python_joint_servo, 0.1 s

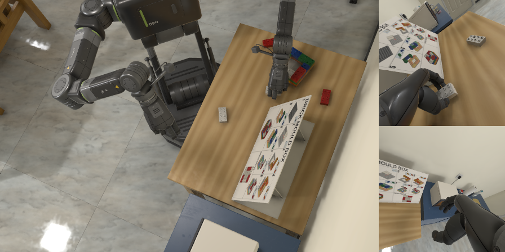R joints 96 28 -62 96 69 -96 46, 510 -80 447, 0 0 -100, 97 26 0, 54, tips 15 12 124, 23 81 125, 6 81 125, -10 40 66, -22 39 59. L joints -19 63 -6 116 56 -43 -1, 340 339 45, 0 0 -100, -89 45 0, 25, tips 16 -28 124, 24 -68 125, 6 -68 125, -10 -40 61, -21 -39 55. Torso joints 354. Base. Camera 1061 42 1801, -36 -4 -93, 27 95 -15
right.servo_j([1.671, 0.496, -1.088, 1.668, 1.196, -1.669, 0.806])
right.gripper.move(0.054)
right.move_thumb(0.015, 0.012, 0.124)
right.move_index(0.023, 0.081, 0.125)
right.move_middle(0.006, 0.081, 0.125)
right.move_ring(-0.010, 0.040, 0.066)
right.move_little(-0.022, 0.039, 0.059)
left.servo_j([-0.329, 1.102, -0.098, 2.026, 0.977, -0.742, -0.025])
left.gripper.move(0.025)
left.move_thumb(0.016, -0.028, 0.124)
left.move_index(0.024, -0.068, 0.125)
left.move_middle(0.006, -0.068, 0.125)
left.move_ring(-0.010, -0.040, 0.061)
left.move_little(-0.021, -0.039, 0.055)
torso.move(0.354)
base.move(0.000, 0.000, 0.000)

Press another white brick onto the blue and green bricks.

right.move_index(0.024, 0.082, 0.125)
right.move_little(-0.022, 0.040, 0.059)
left.servo_j([-0.463, 1.163, 0.103, 2.126, 1.000, -0.800, 0.087])
left.gripper.move(0.011)
left.move_thumb(0.019, -0.061, 0.110)
left.move_index(0.022, -0.050, 0.119)
left.move_middle(0.005, -0.049, 0.117)
left.move_ring(-0.010, -0.040, 0.059)
left.move_little(-0.021, -0.039, 0.053)
